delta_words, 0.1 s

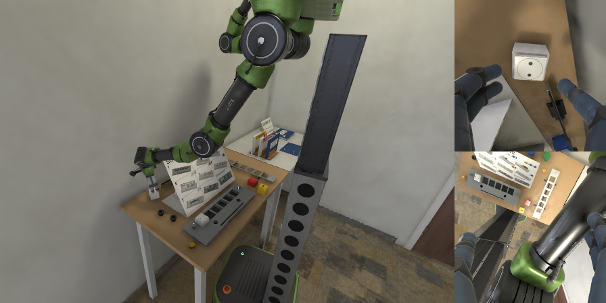R 126 -63 1110, -8 100 1, 13 0 99, 126, tips 0 -75 146, 12 74 147, -12 74 147. L -348 692 913, 12 99 11, -48 -4 88, 65, tips 0 42 145, 12 -41 147, -12 -41 147. Base. Camera 1568, 3 46 89, 100 -6 0

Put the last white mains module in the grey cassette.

R right 0 L left 1 down 8 open 1t500501500i500500500m500500500 B500500500
